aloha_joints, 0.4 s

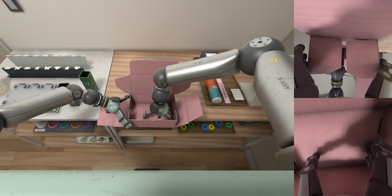R joints 87 15 -119 97 -61 -7 -98, 455 -58 879, 0 -1 -100, -1 -100 1, 125, tips 0 -72 145, 23 70 147, 0 70 147, -23 70 147. L joints 50 49 -82 89 -36 29 -59, 480 80 910, -4 -87 -50, 100 -5 1, 126, tips 0 97 130, 23 -95 134, 0 -95 134, -23 -96 132. Torso joints 848. Base. Head 0 56. Camera 123 3 1563, 56 0 -83, 0 -100 0
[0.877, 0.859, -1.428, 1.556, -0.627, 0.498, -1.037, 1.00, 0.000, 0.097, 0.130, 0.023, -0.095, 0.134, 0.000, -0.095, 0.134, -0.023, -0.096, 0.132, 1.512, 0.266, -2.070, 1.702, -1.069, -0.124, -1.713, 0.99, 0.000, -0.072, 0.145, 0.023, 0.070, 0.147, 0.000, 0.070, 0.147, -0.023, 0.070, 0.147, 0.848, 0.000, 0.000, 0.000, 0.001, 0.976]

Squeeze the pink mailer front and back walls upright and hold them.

[0.877, 0.863, -1.428, 1.564, -0.627, 0.498, -1.036, 1.00, 0.000, 0.094, 0.132, 0.023, -0.094, 0.134, 0.000, -0.095, 0.134, -0.023, -0.095, 0.133, 1.673, 0.312, -1.972, 1.921, -1.195, -0.134, -1.548, 0.79, 0.000, -0.059, 0.145, 0.023, 0.056, 0.147, 0.000, 0.056, 0.147, -0.023, 0.056, 0.147, 0.848, 0.000, 0.000, -0.001, 0.001, 0.976]
